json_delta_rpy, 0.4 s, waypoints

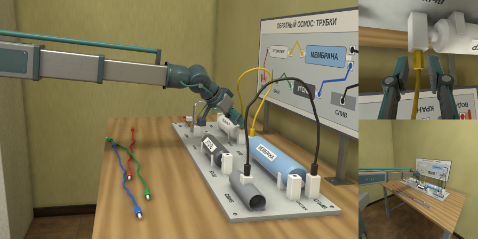R 749 -613 934, 66 -33 -67, 45 89 0, 26. Base. Camera -339 -1092 1209, 81 54 -22, 55 -83 1

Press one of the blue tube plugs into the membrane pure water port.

{"arm": {"position": {"x": -98.5, "y": 11.5, "z": 39.1}, "rotation": {"roll": 6.3, "pitch": 12.5, "yaw": 12.6}, "grip": 0.28}, "base": {"forward": -0.1, "left": -0.2, "turn_left": 0.0}}
